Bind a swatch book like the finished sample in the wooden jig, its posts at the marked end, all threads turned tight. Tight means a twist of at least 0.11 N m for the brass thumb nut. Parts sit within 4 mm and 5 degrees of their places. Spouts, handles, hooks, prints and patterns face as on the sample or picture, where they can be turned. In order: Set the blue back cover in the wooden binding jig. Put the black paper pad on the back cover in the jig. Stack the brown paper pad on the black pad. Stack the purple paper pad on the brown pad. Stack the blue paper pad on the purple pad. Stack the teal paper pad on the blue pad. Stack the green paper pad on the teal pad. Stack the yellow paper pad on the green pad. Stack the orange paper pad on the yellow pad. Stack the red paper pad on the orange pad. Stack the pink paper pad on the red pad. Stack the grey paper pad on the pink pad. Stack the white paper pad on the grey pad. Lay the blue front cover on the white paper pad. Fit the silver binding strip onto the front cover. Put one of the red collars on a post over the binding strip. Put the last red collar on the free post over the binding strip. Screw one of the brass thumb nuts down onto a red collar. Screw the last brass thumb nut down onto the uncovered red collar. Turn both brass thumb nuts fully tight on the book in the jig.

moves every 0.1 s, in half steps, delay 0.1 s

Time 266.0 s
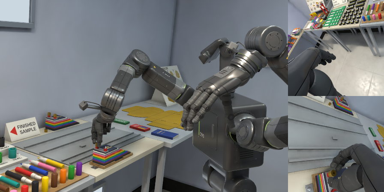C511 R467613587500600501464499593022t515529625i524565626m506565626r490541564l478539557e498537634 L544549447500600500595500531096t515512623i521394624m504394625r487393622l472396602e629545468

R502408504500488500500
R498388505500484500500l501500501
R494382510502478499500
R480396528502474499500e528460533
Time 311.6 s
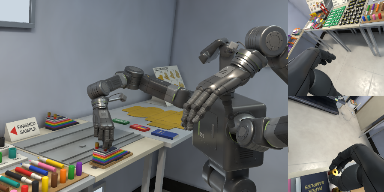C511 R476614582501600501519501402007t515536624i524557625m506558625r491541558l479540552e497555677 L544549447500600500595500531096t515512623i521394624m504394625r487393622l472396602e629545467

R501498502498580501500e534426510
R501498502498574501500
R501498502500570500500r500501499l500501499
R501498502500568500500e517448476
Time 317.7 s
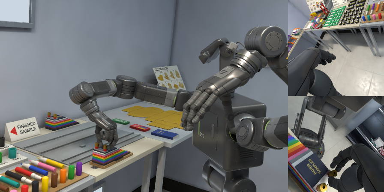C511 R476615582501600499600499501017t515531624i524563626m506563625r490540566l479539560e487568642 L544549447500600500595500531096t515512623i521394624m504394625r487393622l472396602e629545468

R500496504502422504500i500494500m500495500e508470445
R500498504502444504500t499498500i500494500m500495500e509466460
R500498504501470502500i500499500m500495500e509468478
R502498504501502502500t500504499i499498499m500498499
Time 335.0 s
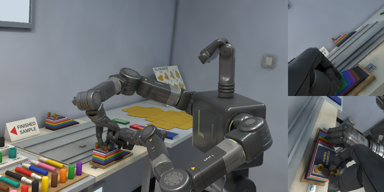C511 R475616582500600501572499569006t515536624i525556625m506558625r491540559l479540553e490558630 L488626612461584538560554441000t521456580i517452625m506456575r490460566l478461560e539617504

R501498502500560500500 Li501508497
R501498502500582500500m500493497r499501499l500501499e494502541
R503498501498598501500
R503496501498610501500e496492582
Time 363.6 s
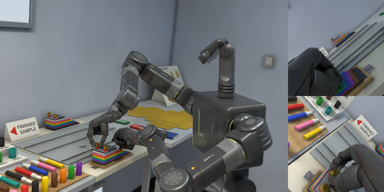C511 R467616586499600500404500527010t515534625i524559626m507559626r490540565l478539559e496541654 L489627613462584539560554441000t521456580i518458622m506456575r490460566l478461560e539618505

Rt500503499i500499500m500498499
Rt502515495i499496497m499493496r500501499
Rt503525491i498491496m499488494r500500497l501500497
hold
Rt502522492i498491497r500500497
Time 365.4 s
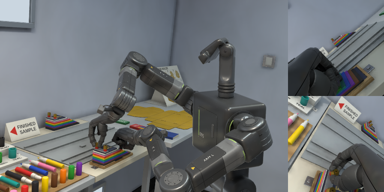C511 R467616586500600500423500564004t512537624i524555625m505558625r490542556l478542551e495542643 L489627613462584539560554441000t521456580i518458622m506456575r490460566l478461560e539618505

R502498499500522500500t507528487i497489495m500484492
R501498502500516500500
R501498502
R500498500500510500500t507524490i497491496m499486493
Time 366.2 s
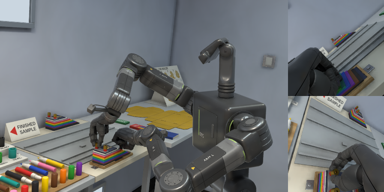C511 R467616586500600500445500583004t510538624i524555624m506559626r490543556l478542551e494543637 L489627613462584539559554441000t521456580i518458622m506456575r490460566l478461560e539618505

Rm499483491
R503498501500504500500t506514495i499495498m500491496
Rt501500500i500500499m498499500
Rt501499500i500501500m500501500
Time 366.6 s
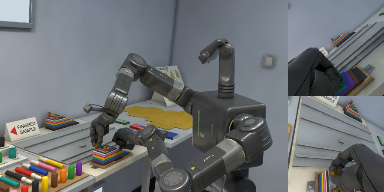C511 R467616586500600500449500586005t509537624i524554624m506559626r490543556l478542551e495543636 L489627613462584539560554441000t521456580i518458622m506456575r490460566l478461560e539618505

Rt501498500i500503500m500501500
Rt501498500i500503500m500502500
Rt501498500i500503500m500502500
Rt503494500i500507500m500505499r500499504l501498502
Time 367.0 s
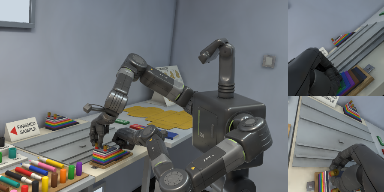C511 R467616586500600500450500586011t510534624i524558624m506562626r490543556l478542551e495543636 L489627613462584539560554441000t521456580i518458622m506456575r490460566l478461560e539618505

Rt504496500i500508500m500503499l500499503
Ri499507501m500501500r500498507l501498506
Ri499502501l500500504
Rt501500501i500499501m500499500r500500503l500499502
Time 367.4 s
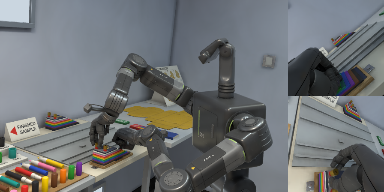C511 R467616586500600500449500586020t514530624i524566625m506564626r490541562l479540556e495543636 L489627613462584539560554441000t521456580i518458622m506456575r490460566l478461560e539618505

Rr500500502l500500502
Rr500500502
Rt501500500
Rr500500502l500500501
R501496497500498500500t501499500i500501500m500501500r500499501l500500501
R502486499500492500500
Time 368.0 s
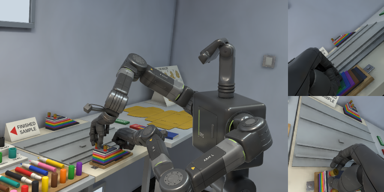C511 R467616586500600500449500586019t515530625i524564626m506564625r490541566l478540559e495543636 L489627613462584539560554441000t521456580i518458622m506456575r490460566l478461560e539618505

R502476499500486500500t500499500
R504472498500476500500l501499501
R506478495500466500500
R510486493500462500500
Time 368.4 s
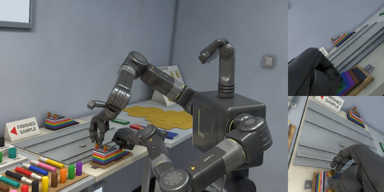C511 R468611586500600500436500577021t515529625i524565626m506565625r490540566l479539560e496540640 L489627613462584539560554441000t521456580i518458622m506456575r490460566l478461560e539618505

R512492492500460500500
R514496493500460500500
R517498489500460500500
R517498489500462500500e505490524
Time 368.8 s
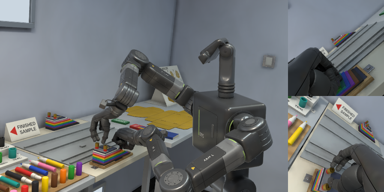C511 R470610585500600500417500556021t515529625i524565626m506565625r490540566l479539560e496539645 L489627613462584539560554441000t521456580i518458622m506456575r490460566l478461560e539618505

R517498489500462500500
R516498492500460500500
R515500490500460500500
R515500490500462500500
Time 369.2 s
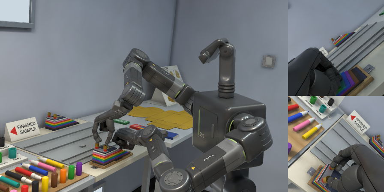C511 R473610583500600500405500531021t515529625i524565626m506565625r490540566l479539560e497538650 L489627613462584539559554441000t521456580i518458622m506456575r490460566l478461560e539618505

R515502490500462500500
R512506492500460500500e502504530
R509512496500460500500e502506530
R505518497500466500500
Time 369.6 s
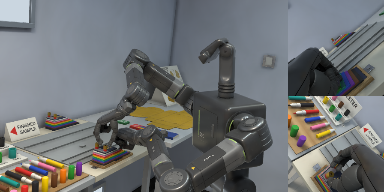C511 R476612582500600500400500504021t515529625i524565626m506565625r490540566l479539560e497539656 L489627613462584539560554441000t521456580i518458622m506456575r490460566l478461560e539618505

R501520497500472500500
R499514498500482500500
hold
hold
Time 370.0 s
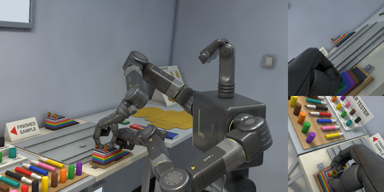C511 R476615582500600500400500490021t515529625i524565626m506565625r490540566l479539560e496542659 L489627613462584539560554441000t521456580i518458622m506456575r490460566l478461560e539618505

R502498499500488500500t500501500i500499500m500499500
R502498499500474500500
R502498499500454500500
R501498497500438500500e508520561
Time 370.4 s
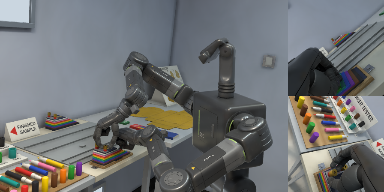C511 R476615582500600500404500473019t515530625i524564626m506564625r490540566l479539560e497543664 L489627613462584539560554441000t521456580i518458622m506456575r490460566l478461560e539618505

R502500499499420498500
R500500500499410498500e514530573
R500498500498410501500
R499498498498418501500
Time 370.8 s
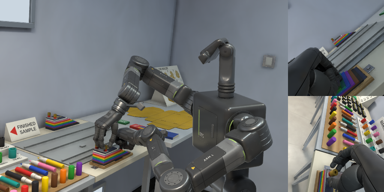C511 R476615582500600500434500424019t515530625i524564626m506564625r490540566l479539560e499549677 L489627613462584539560554441000t521456580i518459621m506456575r490460566l478461560e539617505

R500498496498422501500
R498500496500422500500e488558517
R499500498500422500500e481578507
R500502500500416500500e475594495
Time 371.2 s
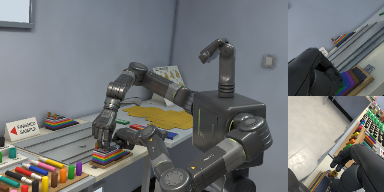C511 R476615582501600500482500402019t515530625i524564626m506564625r490540566l479539560e497560680 L489627613462584539560554441000t521456580i518458622m506456575r490460566l478461560e539617505

R500502500500406500500
R501504497500404500500
R500500496498414501500
R501502497498432501500
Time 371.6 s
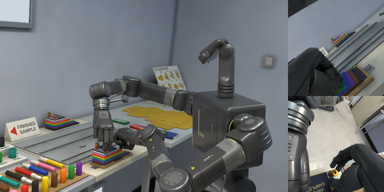C511 R476615582501600500543500410019t515530625i524564626m506564625r490540566l479539560e492572673 L489627613462584539560554441000t521456580i518458622m506456575r490460566l478461560e539618505

R501502497500452500500
R501500497500470500500
hold
R500498500501496502500
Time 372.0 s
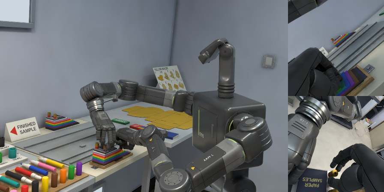C511 R476616582501600499563499423019t515530625i524564626m506564625r490540566l479539560e490574667 L489627613462584539560554441000t521456580i518458622m506456575r490460566l478461560e539618505

hold
Rt500505500i500494500m500495500
hold
Rt500505500i500494500m500495500
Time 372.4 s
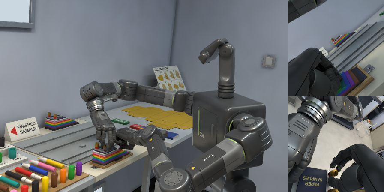C511 R476616582500600500564500423012t515533625i524560626m506560625r490540566l479539560e490574667 L489627613462584539560554441000t521456580i518458622m506456575r490460566l478461560e539618505

Rt500501500i500494500m500495500
Ri500494500m500495500
Rm500499500
Rt501511497i498496498m500497498l500500499
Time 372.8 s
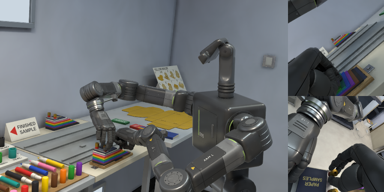C511 R476616582500600500564500423009t515532625i525555627m506557626r490540566l479539560e490574667 L489627613462584539560554441000t521456580i518458622m506456575r490460566l478461560e539618505

R502500499t502521493i498493496m500494496r500500497l500500497
Rt502523492i497491496m500492496l501500497
Rt501518494i498492497m500494497r500500497
Rm499493497r500500497l501501497
